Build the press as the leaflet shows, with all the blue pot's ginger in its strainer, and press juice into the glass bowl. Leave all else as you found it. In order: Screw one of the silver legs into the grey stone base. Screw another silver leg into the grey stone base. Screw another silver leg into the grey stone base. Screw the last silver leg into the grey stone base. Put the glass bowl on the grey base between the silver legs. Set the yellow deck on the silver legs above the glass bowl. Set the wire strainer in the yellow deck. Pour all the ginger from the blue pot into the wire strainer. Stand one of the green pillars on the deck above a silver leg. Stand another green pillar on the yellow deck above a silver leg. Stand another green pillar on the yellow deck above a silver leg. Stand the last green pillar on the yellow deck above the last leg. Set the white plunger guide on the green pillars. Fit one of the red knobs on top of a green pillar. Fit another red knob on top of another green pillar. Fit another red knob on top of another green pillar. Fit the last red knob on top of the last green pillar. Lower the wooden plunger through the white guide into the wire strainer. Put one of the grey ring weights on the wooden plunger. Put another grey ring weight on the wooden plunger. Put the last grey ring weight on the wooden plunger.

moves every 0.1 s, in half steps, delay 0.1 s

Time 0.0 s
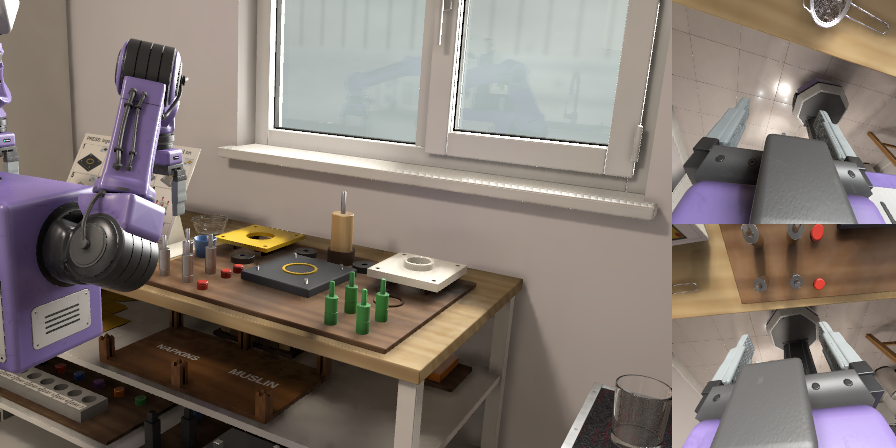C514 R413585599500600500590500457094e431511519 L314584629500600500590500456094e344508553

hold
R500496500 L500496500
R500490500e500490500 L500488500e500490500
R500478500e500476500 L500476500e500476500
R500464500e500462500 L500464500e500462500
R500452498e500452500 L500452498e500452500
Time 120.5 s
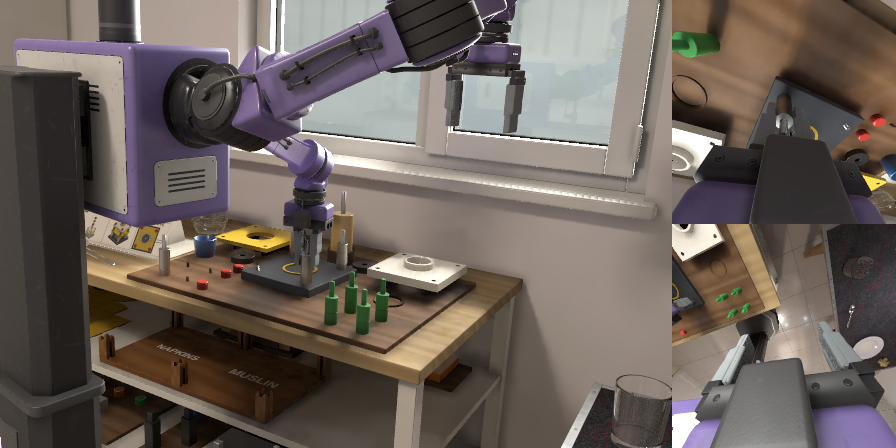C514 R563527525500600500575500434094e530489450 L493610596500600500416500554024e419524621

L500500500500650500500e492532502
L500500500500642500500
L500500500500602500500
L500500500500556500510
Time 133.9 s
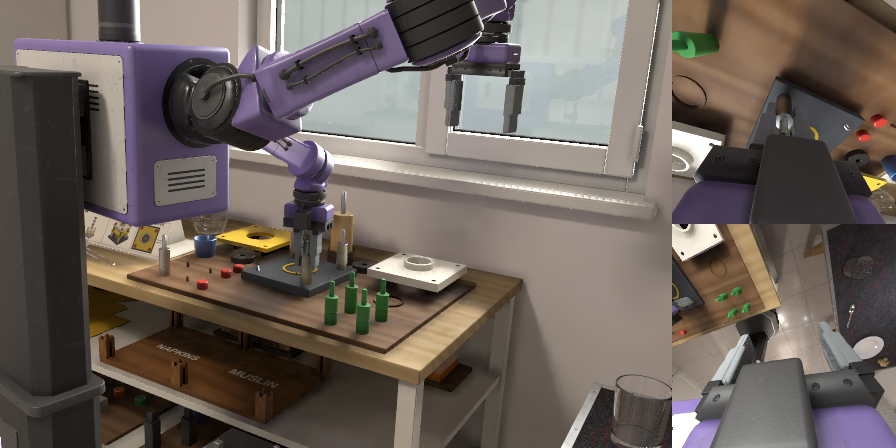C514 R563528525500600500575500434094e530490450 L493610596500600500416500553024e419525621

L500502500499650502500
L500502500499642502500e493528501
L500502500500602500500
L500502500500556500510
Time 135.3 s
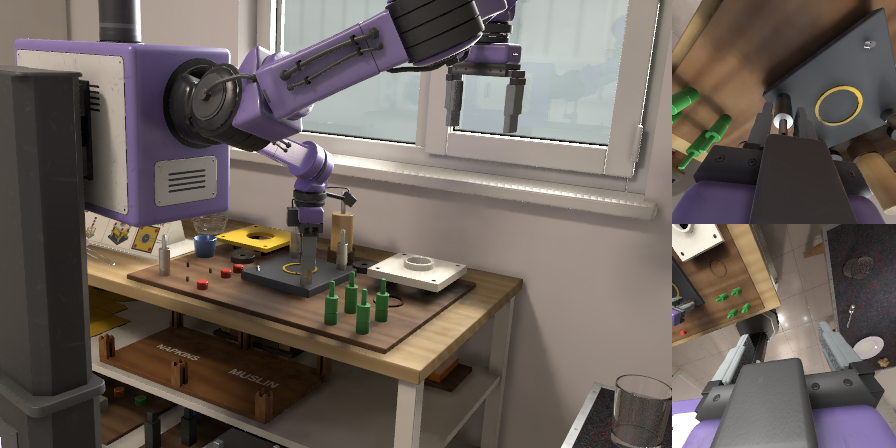C514 R563528525500600500575500434094e530489450 L493610596500600500481500598033e417529621

L499498502500360500500e511478497
L500500500502354501500
L499500502502354501500e509474496
L500500500500354500500
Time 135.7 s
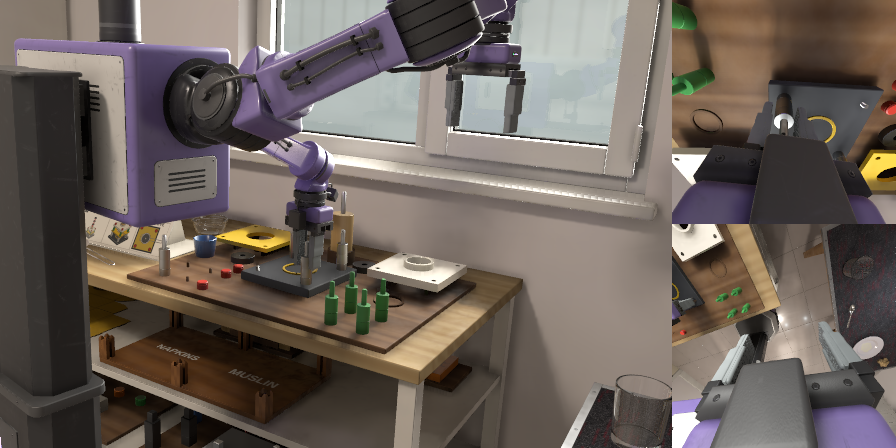C514 R563528525500600500575500434094e530489450 L493611596499600500413499550033e419524620

L500498500500354500500e506476497
L500498500500352500500
L497500501500352500500
L499500502500352500500e512464491
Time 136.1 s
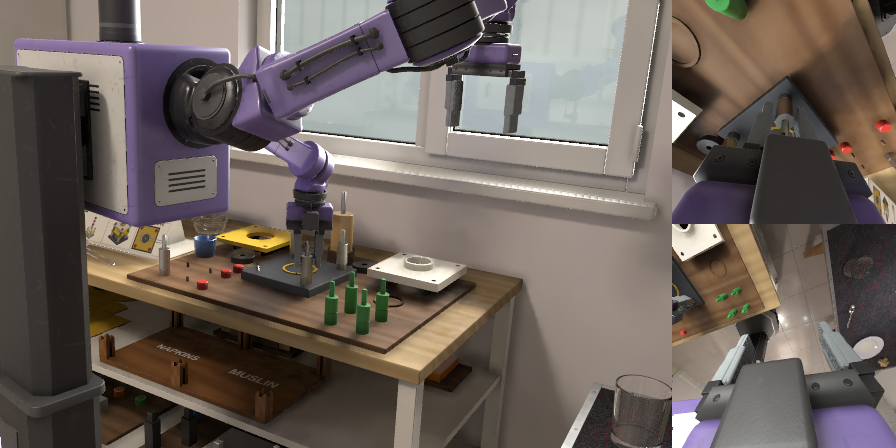C514 R563528525500600500575500434094e530489450 L493610596500600499405500468033e421519619

L500500500500354500500e513468489
L500500500500354500500
L500498500500354500500e515466486
L500498500500354500500
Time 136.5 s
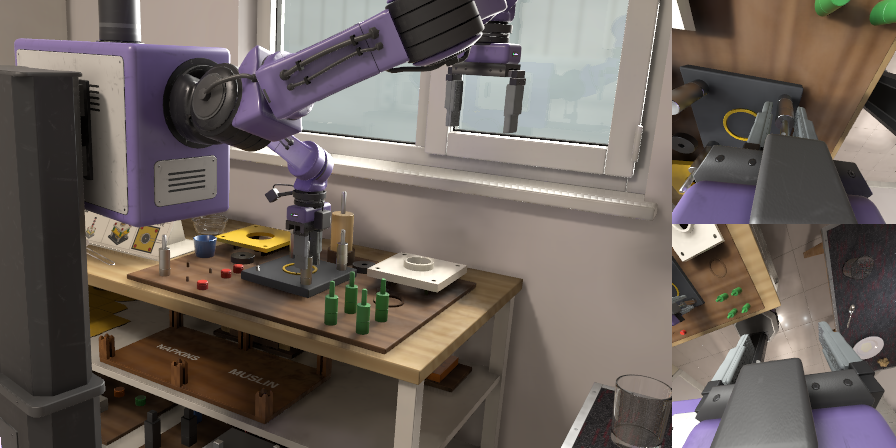C514 R563528525500600500575500434094e530489450 L493611596501600500461500408033e423513617

L500498500500352500500e514466483
L500500500500352500500
L500500500500352500500
L500500500500354500500e520464472
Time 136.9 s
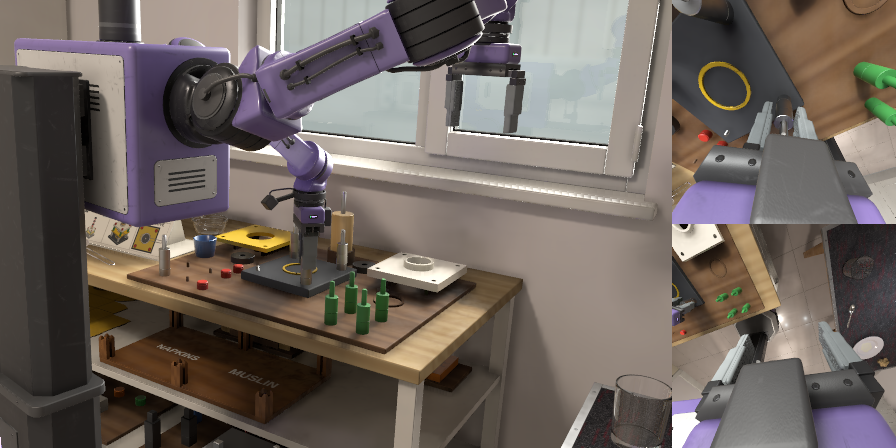C514 R563528525500600500575500434094e530489450 L493611596501600500543500410033e426507614

L500498500500362500500
L499498502498400499500
L499498502500446500467
L499500502500480500500
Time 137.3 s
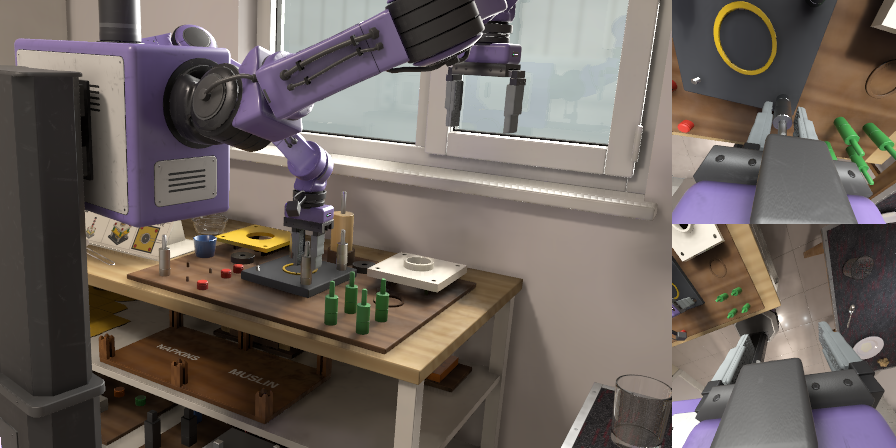C514 R563528525500600500575500434094e530489450 L493610596501600500591499460032e429503610

hold
hold
hold
hold
L500500500500546500500
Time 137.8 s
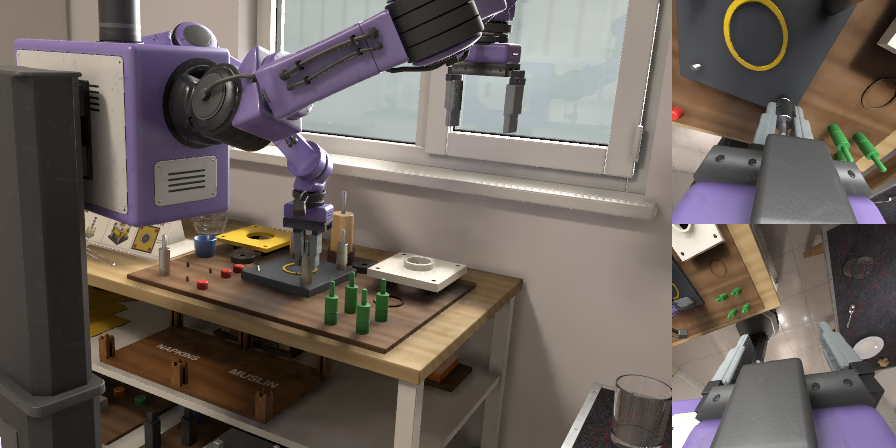C514 R563527525500600500575500434094e530489450 L493610596501600500593500464024e429502610

L500500500500594500500e484526523
L500500500500630500500
L500500500500642500500e474542534
L500500500500644500500
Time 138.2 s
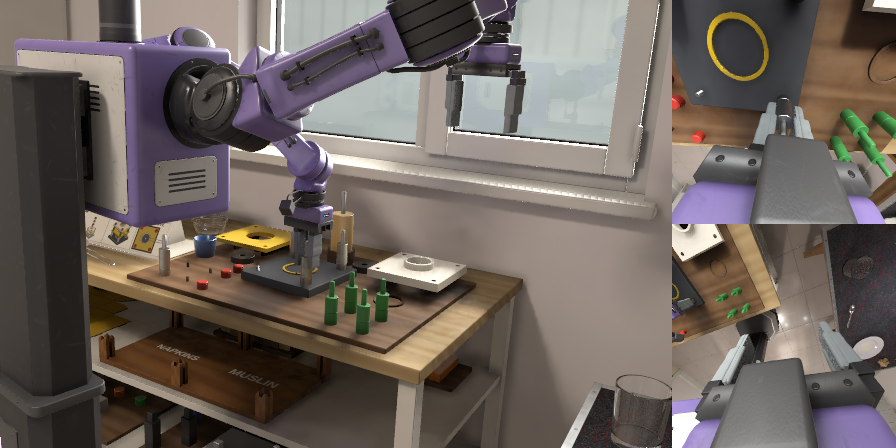C514 R563528525500600500575500434094e530489450 L493610596501600500564500423024e426507613

L499500502500646500500
L499500502500646500500e480544523
L499500502500648500500
L499500502500646500500
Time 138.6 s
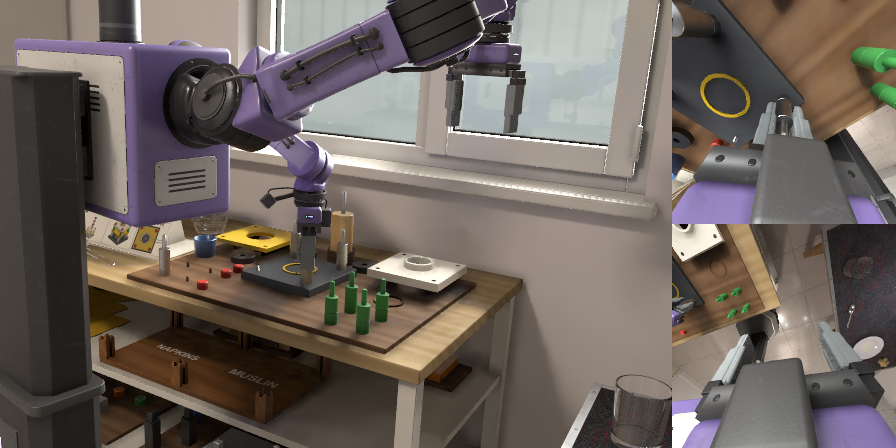C514 R563528525500600500575500434094e530489450 L493610595501600500485500401024e423514617

L499500502500646500500e485540514
L500502504500646500500
L500502504500648500500
L500502504500648500500e489534507
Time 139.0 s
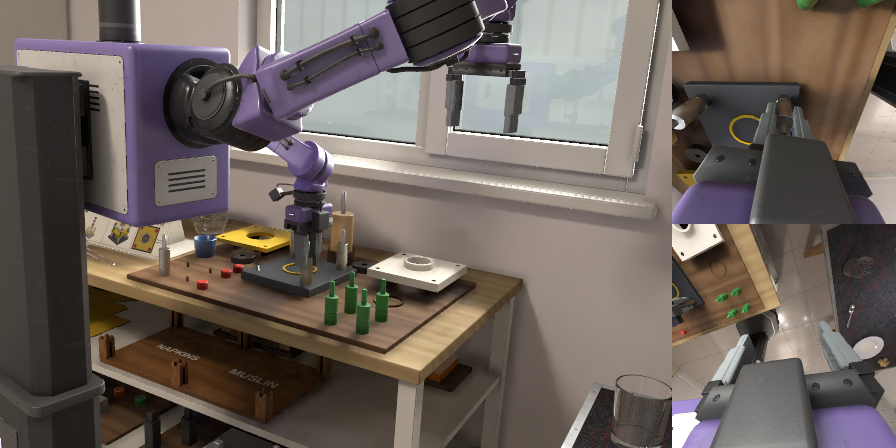C514 R563527525500600500575500434094e530489450 L493610595500600500416500445024e421520619

L501502505500646500500
L501502505500646500500e487534506
L501502505500646500500
L502502504500648500500e488532505
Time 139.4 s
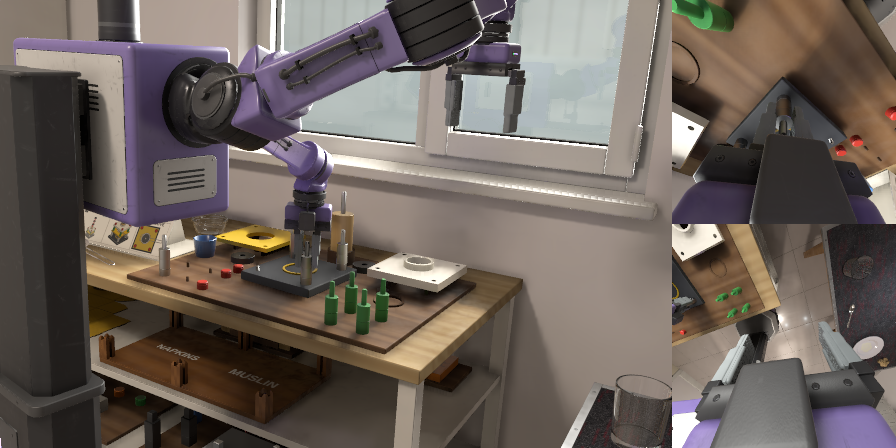C514 R562527525500600500575500434094e530489450 L493611595500600500403500525024e419525620

L503502502500644500500
L501502498499620502500
L499502497500590500500e498518499
L498502499500566500500
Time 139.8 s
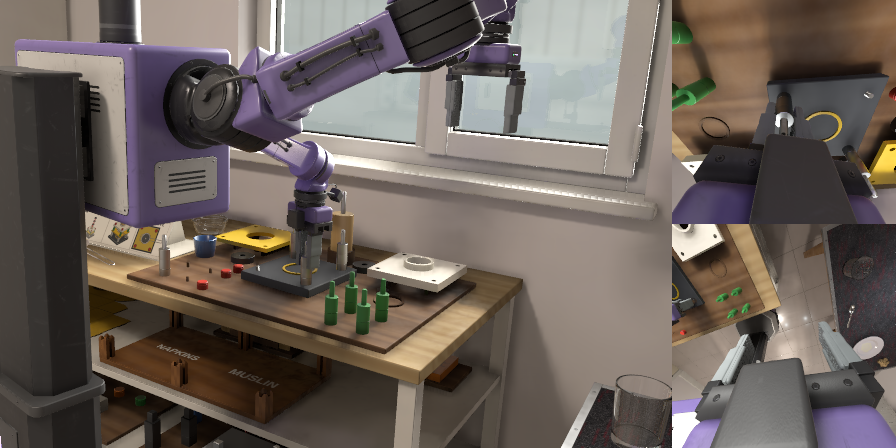C514 R563528526500600500575500434094e530490450 L493611596500600500447500585025e418528621

L498502499500556500500
L498502499500552500500
L497500501500548500500e497512501
L497500501500536500500
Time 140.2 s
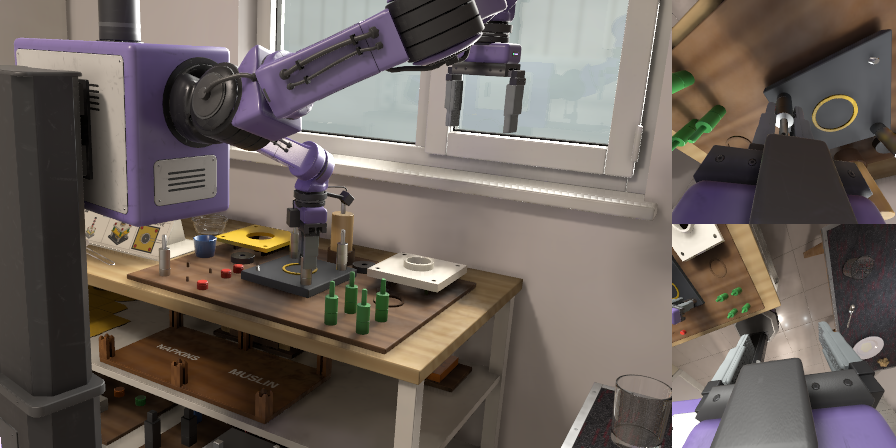C514 R563528525500600500575500434094e531489450 L493611596500600500476500597024e418530621

hold
hold
hold
hold
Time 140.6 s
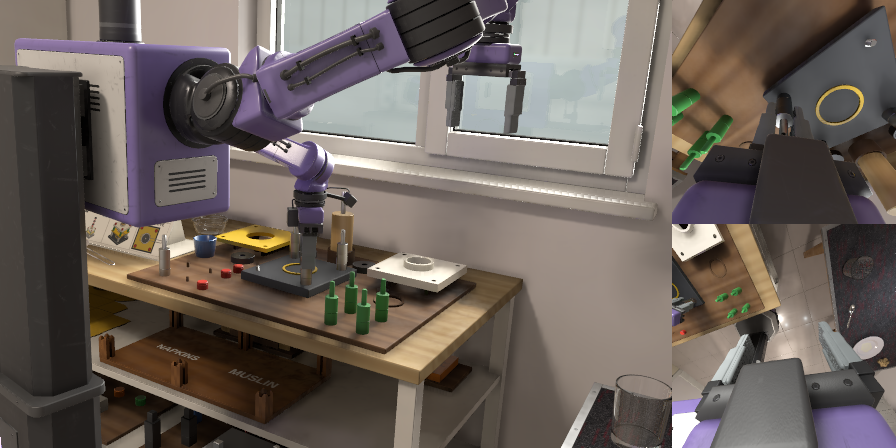C514 R563528525500600500575500434094e530489450 L493611596500600500487500599024e417531621

hold
hold
L500500500502502501514
hold
L500500500
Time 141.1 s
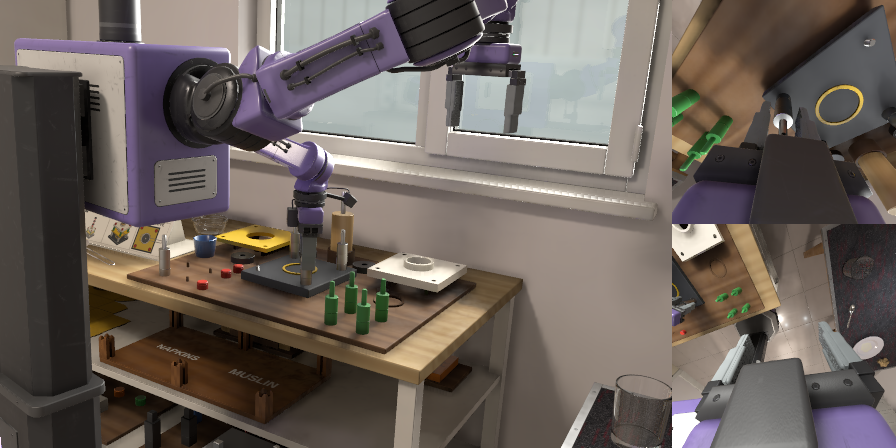C514 R563528525500600500575500434094e530489450 L493611596500600501488499599038e417531621

L500500500500500500500
L500488500
L500468500
L497438501500496500500
L490408501500488500500e485450514
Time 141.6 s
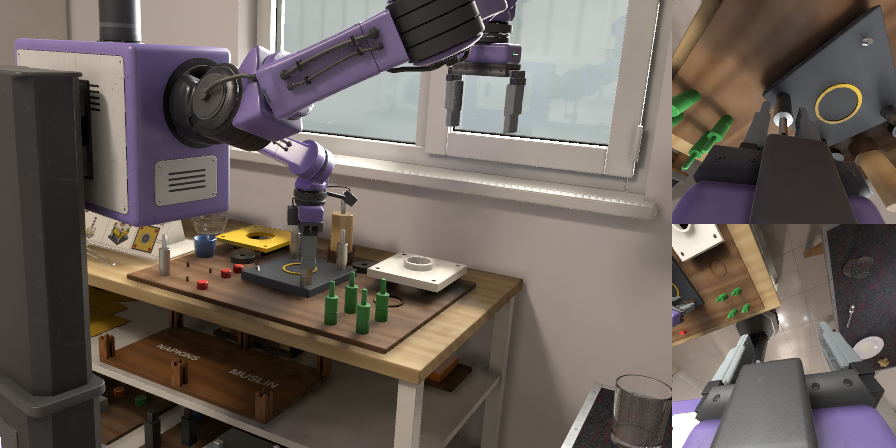C514 R563528525500600500575500434094e530489450 L493608596500600501488499599038e417528621

L475402507500468500503
L454422513500440500500
L436454516500414500500
L422480520499396502500e436456528
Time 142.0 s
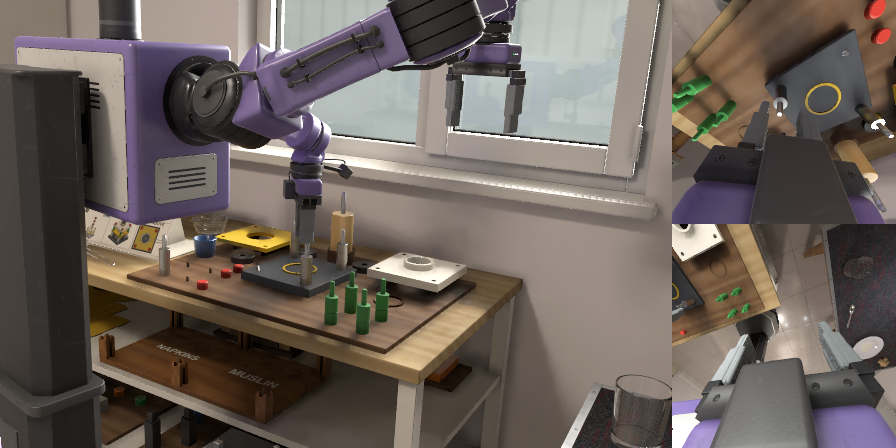C514 R563528525500600500575500434094e531489450 L488594597500600501467499594041e411518626

L416496521499388502500e430464527
L414504522499386502500e426472525
L414506522500384500500e426470520
L414508522500384500500e427468516
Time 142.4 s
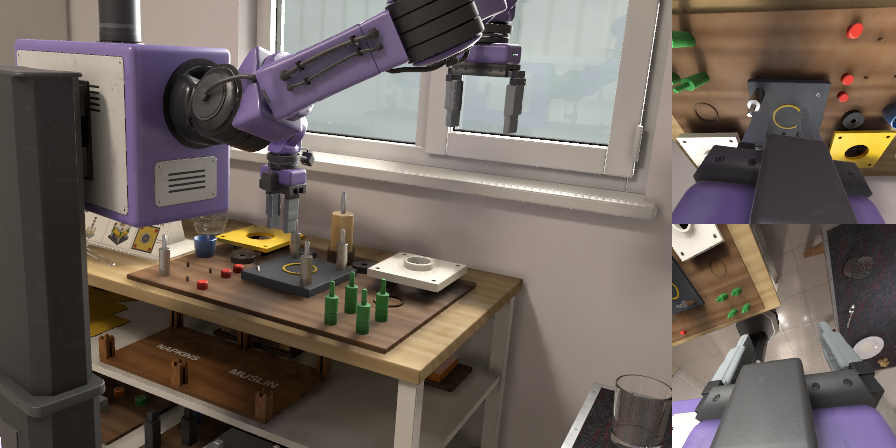C514 R563527525500600500575500434094e530489450 L475592600500600500418500557041e399512630

L414508522499384502500e423474514
L414508522499386502500
L415508521499386502500
L415508521500386500500e420480503
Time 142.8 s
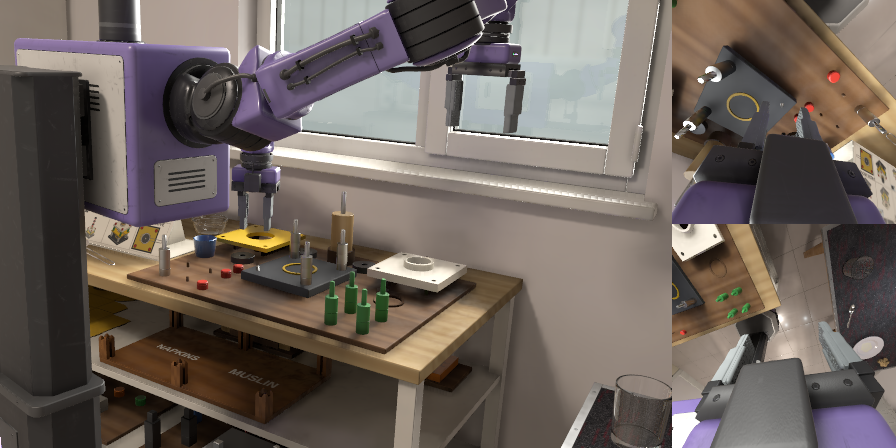C514 R563527525500600500575500434094e530489450 L461594604500600500400500494041e386508632

L415506521500386500500e418486499
L415506521499386502500e414494497
L414506522499386502500e413494492
L414508522499384502500e413498487
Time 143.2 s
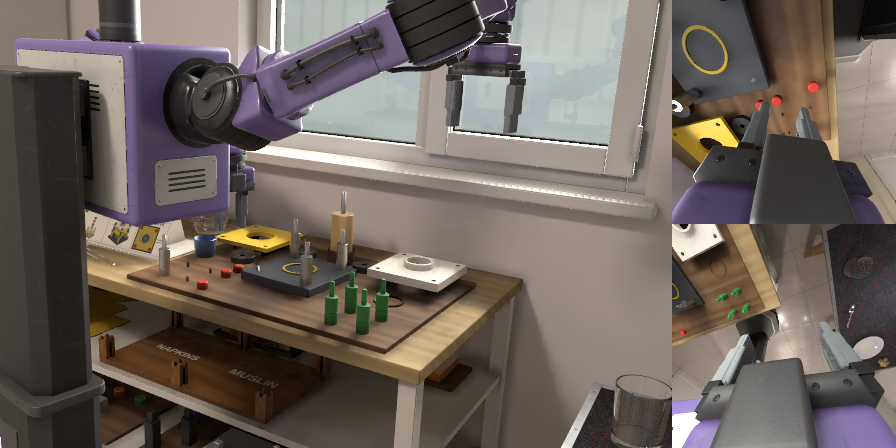C514 R563528525500600500575500434094e530489450 L446595608501600500425500434041e371506631

L414508522501384503500e410504484
L415506521501386503500e406512479
L415506520501386503500e400520473
L416506521500386500500
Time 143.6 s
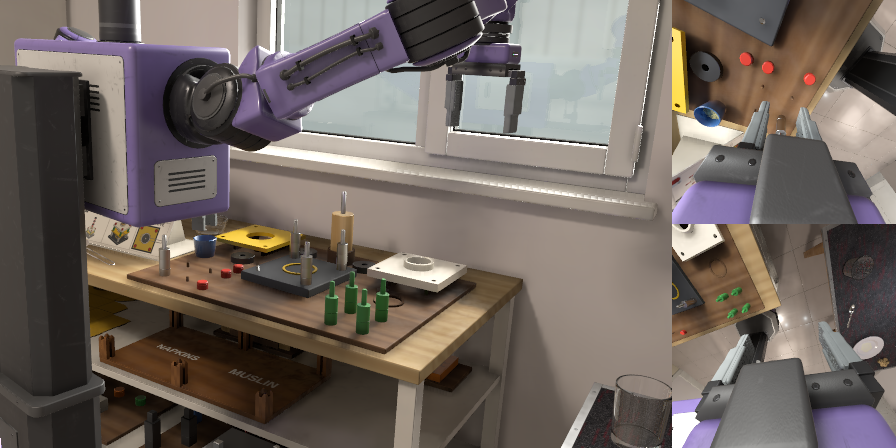C514 R563528525500600500575500434094e530489450 L434596611500600500474500404041e359507629

L416508521502388501500
L420508519501392503500
L430512518499406502500
L444516514499424502500
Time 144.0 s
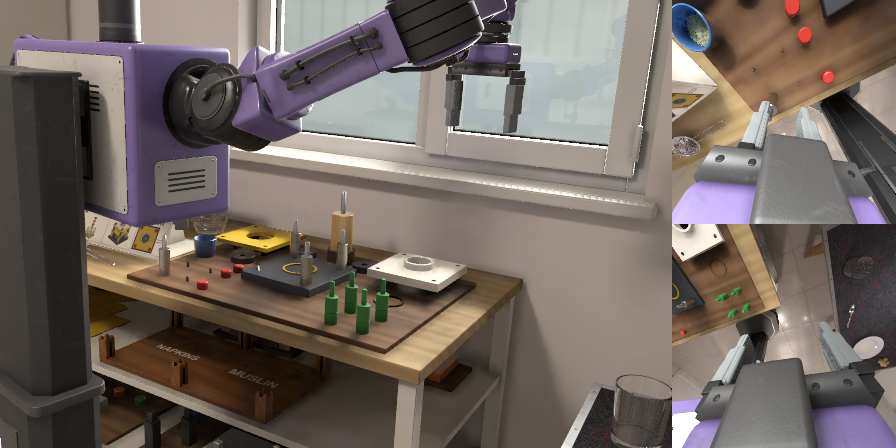C514 R563527525500600500575500434094e530489450 L419597615501600500544500410041e338514620

L462516510499448502500
L478512506501470503500
hold
hold
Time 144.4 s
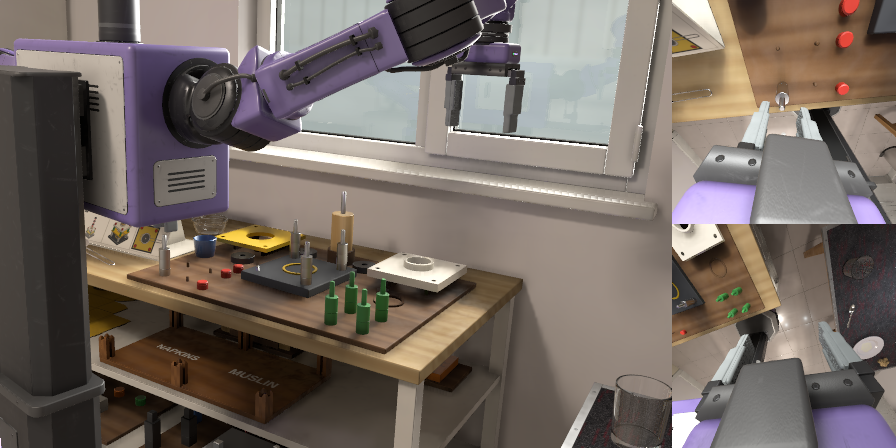C514 R563527525500600500575500434094e530489450 L412600617500600500568500427041e332519617

hold
hold
hold
hold
L498518499
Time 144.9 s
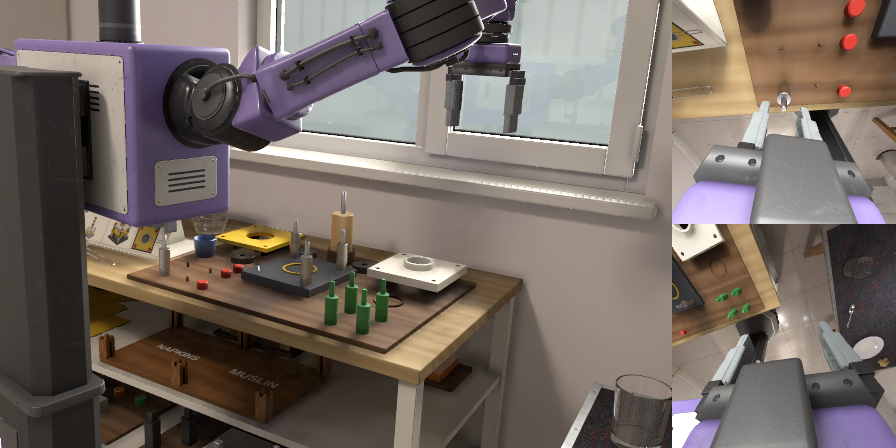C514 R563527525500600500575500434094e530489450 L412600617500600500569500427041e333519617

L498536499
L498558499
L498568499
L498568499501502498500
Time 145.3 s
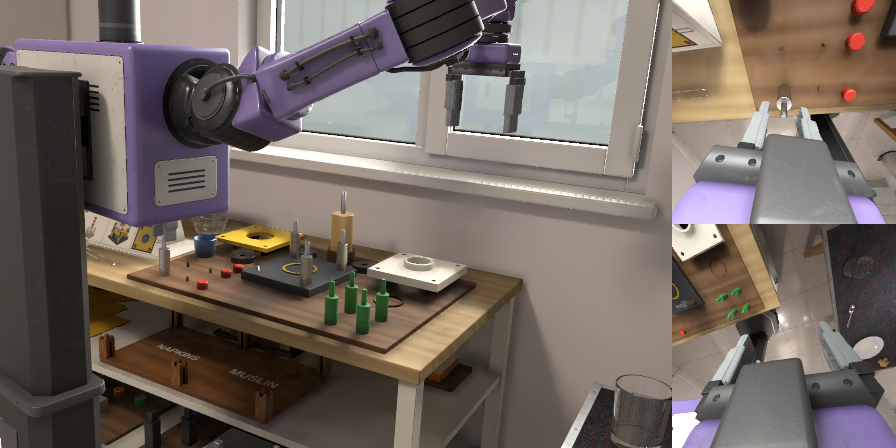C514 R563527525500600500575500434094e530489450 L412608617499600500569500427041e336517619

L499560497e526500519
L501538498
L501520498
L500506500
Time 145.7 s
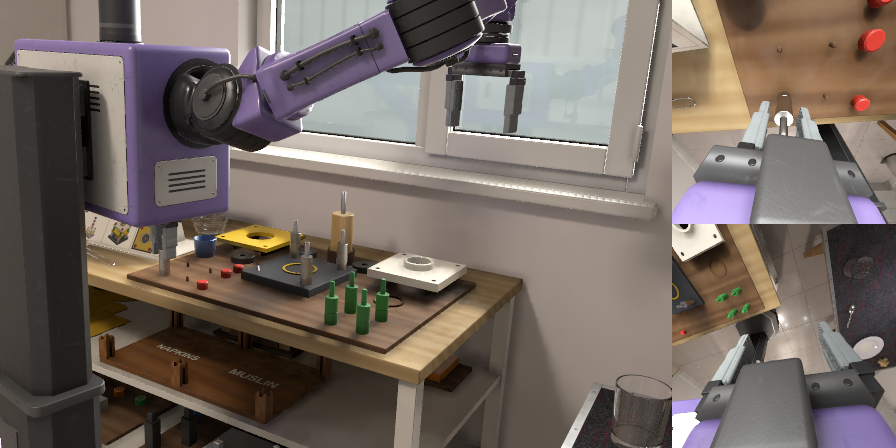C514 R563528525500600500575500434094e530489450 L412615616500600500568500427041e340517622

L500500500500500500460
hold
L500500500
hold
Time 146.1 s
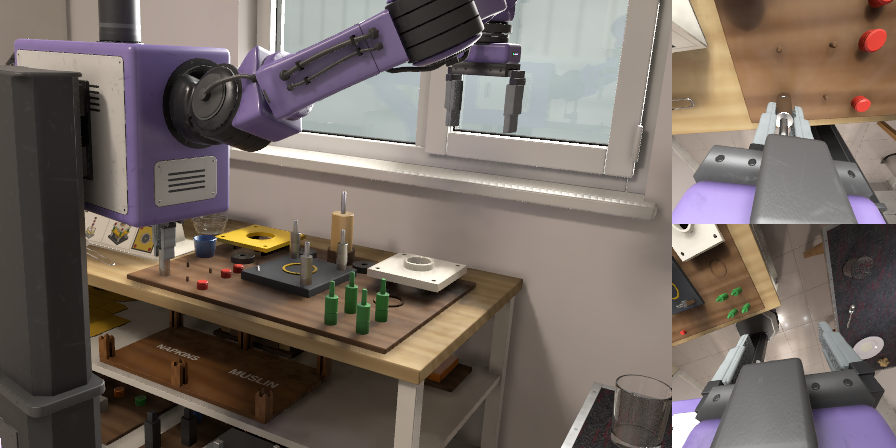C514 R563528525500600500575500434094e530489450 L412616616500600500568500427024e340517622

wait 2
L500478500
L506456501500494500500
L525446500500468500500
L548448497500438500500
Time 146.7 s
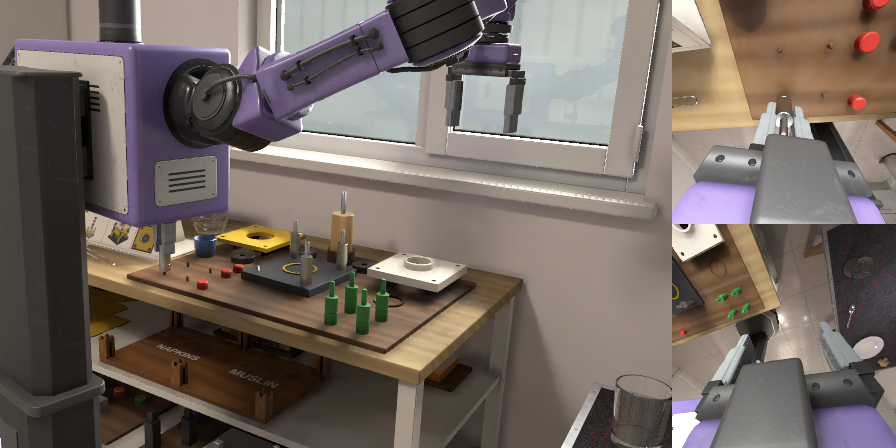C514 R563528526500600500575500434094e530489450 L413611617500600500570500428024e339517621

L573458498500404500500e579456538
L593466498500380500500e606450544
L605472498500364500500
L610474496500358500500
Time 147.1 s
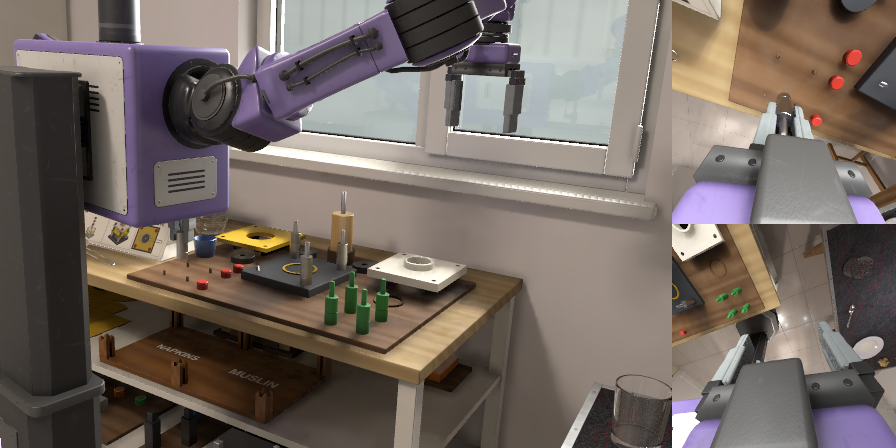C514 R563528525500600500575500434094e530489450 L427604616499600500599501485024e355508628

L610474493499358497500e625450518
L607474494501362498500e615456508
L591478494501382498500e602458498
L576484492498404499500e620416472
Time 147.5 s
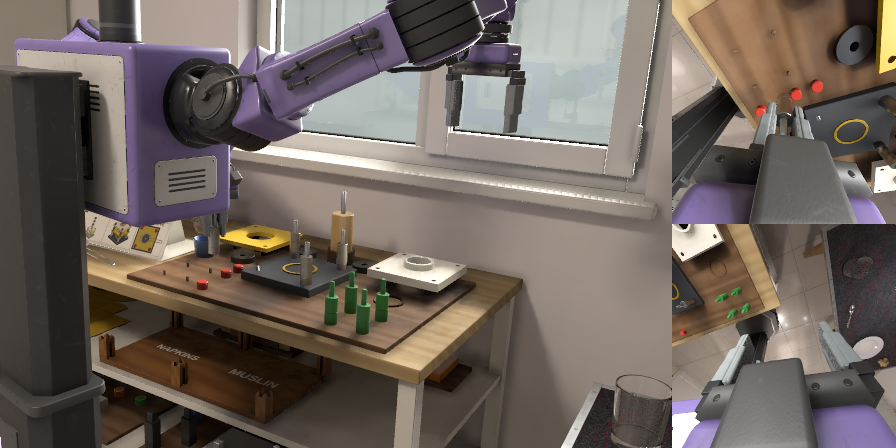C514 R563528525500600500575500434094e530489450 L444600615499600500581501559024e375500630

L560486495498422499500e640376437
L555486501500428500500e649364408
L559482506503420499500e654380383
L569480505504408500500e651410368
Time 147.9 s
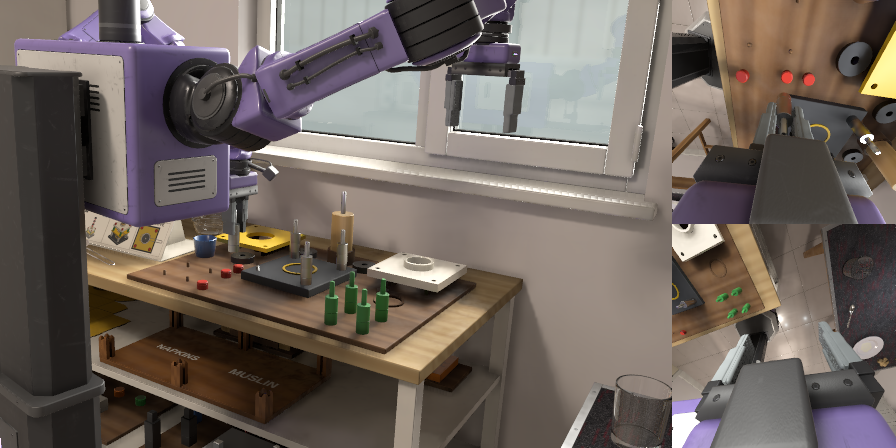C514 R563528525500600500575500434094e530489450 L454598614499600498547502588024e399480618

L568480506504412500500e628440377
L558484503503426499500e597468399
L538490501501454498500e557486436
L519496499501476498500
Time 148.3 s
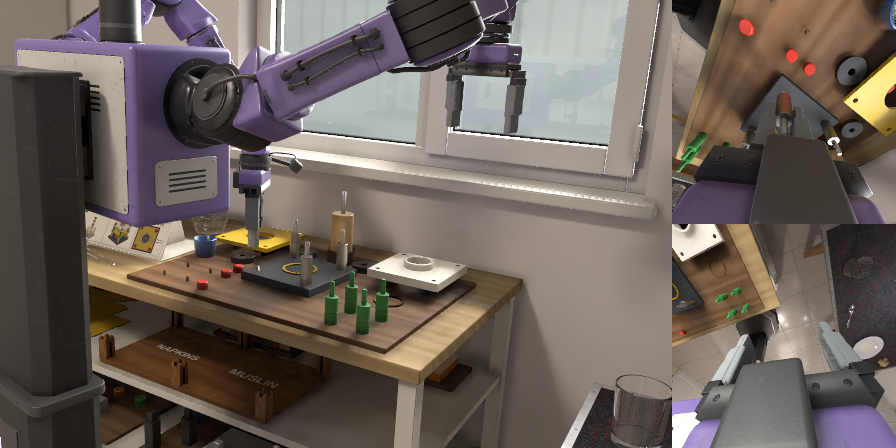C514 R563528525500600500575500434094e530489450 L464596615500600500505500600024e417473600

hold
hold
hold
hold
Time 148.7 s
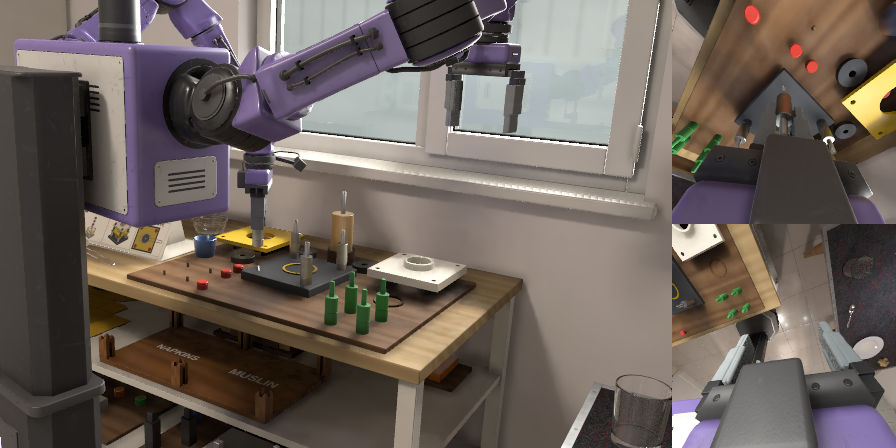C514 R563528525500600500575500434094e530489450 L465596615500600500501500600024e418473599

hold
L498518499e515510497
L498536499e530520492
L498550499e541530489
L501554498e541532489
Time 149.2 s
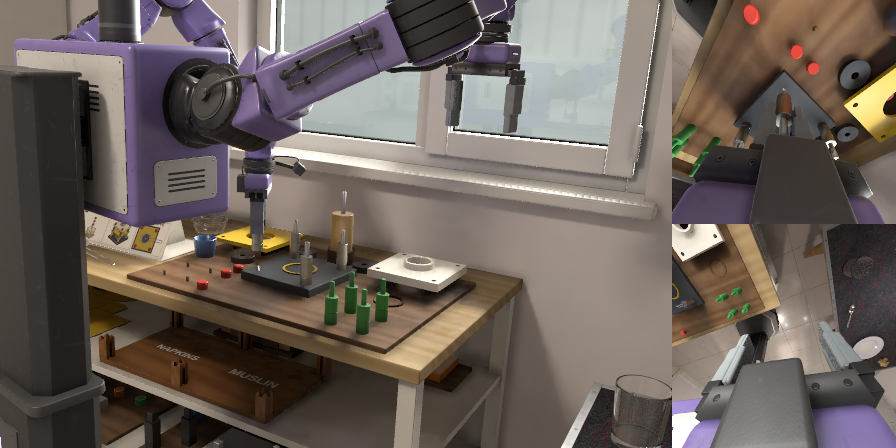C514 R563527525500600500575500434094e530489450 L464600615500600500501500600024e422475598

L500546500e534530492
L498536499
L498526499
L500520500
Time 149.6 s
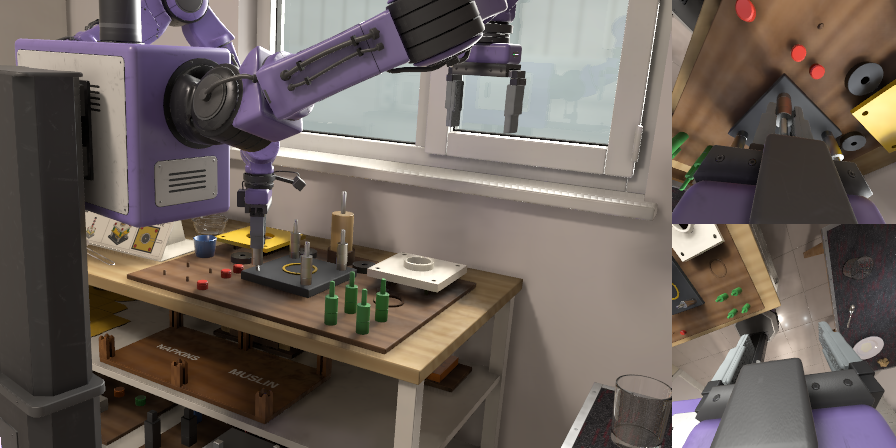C514 R563528525500600500575500434094e530489450 L464607615500600500501500600024e427479597

L500514500e513510494
Le513510494
L500514500499500502500
hold
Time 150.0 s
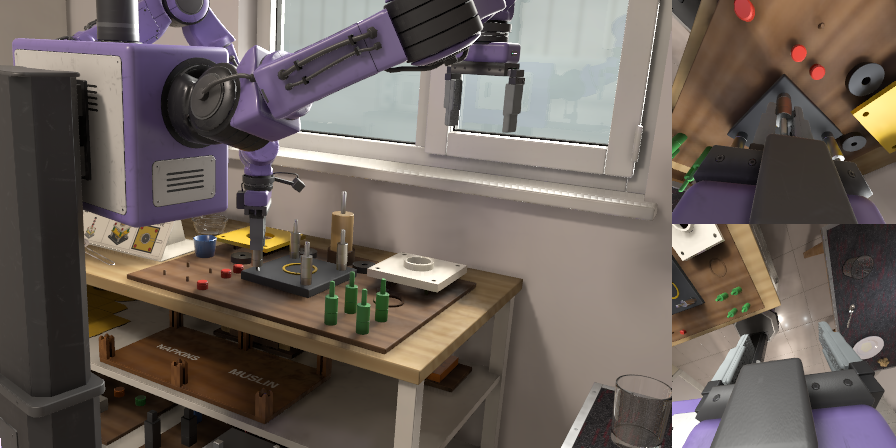C514 R562527525500600500575500434094e530489450 L464607614500600501501499600024e428479596

hold
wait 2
L500512500
L499510502
L500508500
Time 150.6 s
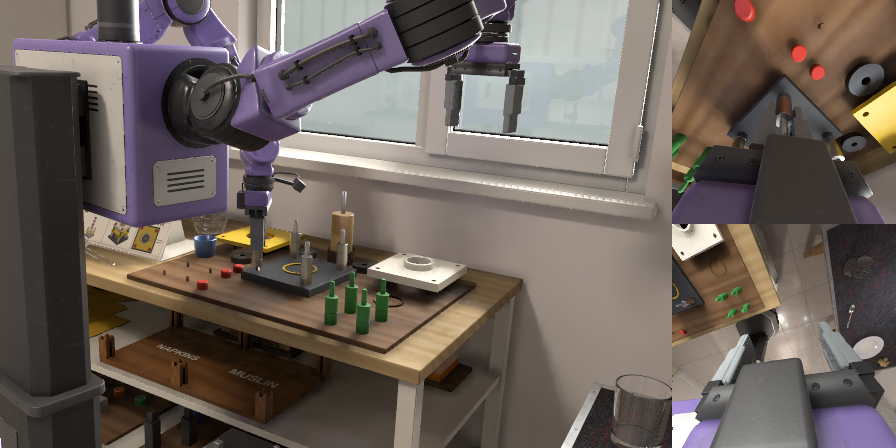C514 R562527525500600500575500434094e530489450 L464607615500600501501499600024e428479595

L502506501
L501506498
L499506497
L497506498
L497504501
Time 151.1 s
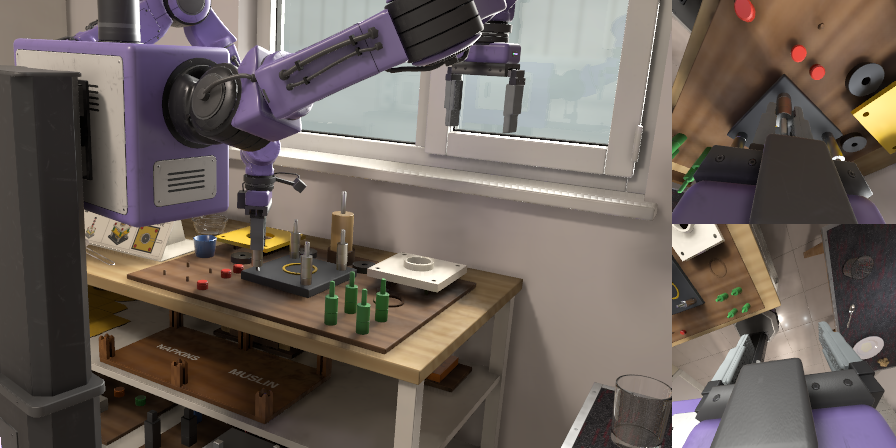C514 R562527525500600500575500434094e530489450 L464607614500600501501499600024e428479595

hold
L497506501
L499506502
hold
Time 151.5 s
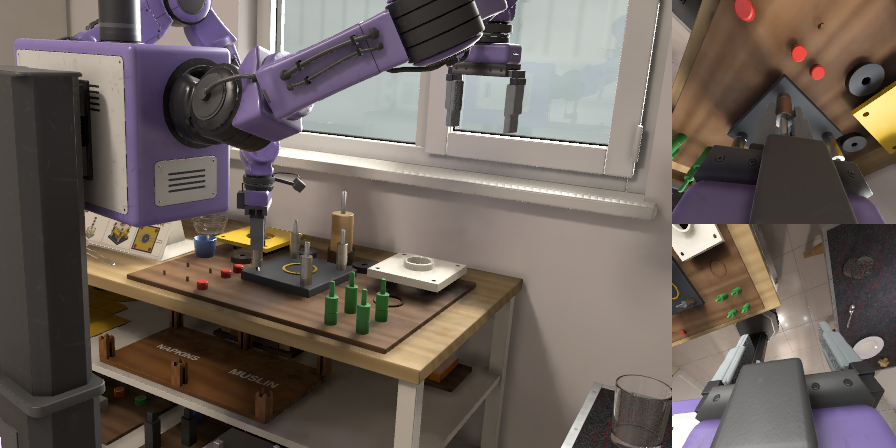C514 R563527525500600500575500434094e530489450 L464607615500600500501500600024e428479595

L500506504
L501506503
L502506501
L504506500
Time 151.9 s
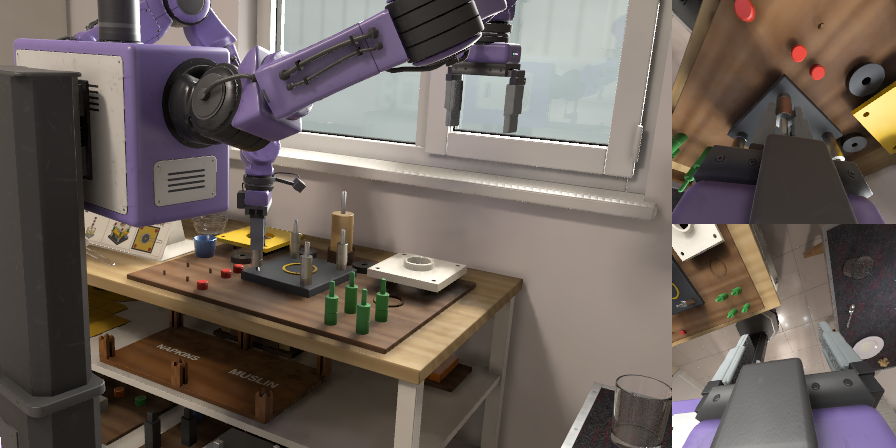C514 R563527525500600500575500434094e530489450 L464607615500600500501500600024e428480596

hold
L503504499
L502504497
hold
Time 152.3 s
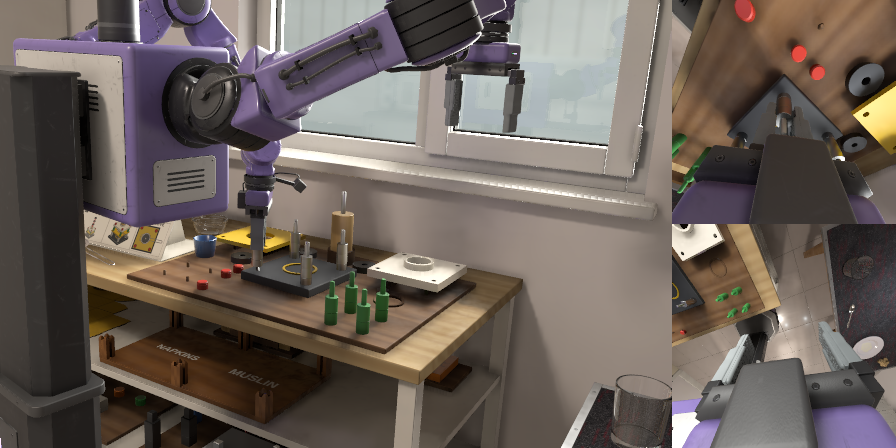C514 R562527525500600500575500434094e530489450 L465607615500600500501500600024e428480595

L500502500
L500502500
L500504500501500498500
L502506501
